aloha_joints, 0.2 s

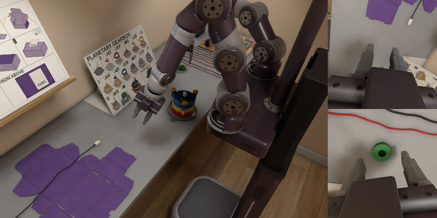R joints 18 49 29 63 0 39 51, 518 -334 58, 0 0 -100, -93 -37 0, 70. L joints 24 17 -2 148 -133 1 -152, 338 315 204, 28 14 -95, 94 14 30, 34. Torso joints 795. Base. Camera -110 933 948, 37 -64 -67, -83 -55 7
[0.417, 0.292, -0.036, 2.581, -2.316, 0.021, -2.650, 0.36, 0.306, 0.856, 0.505, 1.099, -0.004, 0.683, 0.891, 0.75, 0.795, 0.000, 0.000, 0.000]

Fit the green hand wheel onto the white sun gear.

[0.416, 0.295, -0.040, 2.583, -2.315, 0.021, -2.651, 0.36, 0.307, 0.886, 0.499, 1.079, 0.002, 0.688, 0.894, 0.62, 0.795, 0.000, 0.000, 0.000]
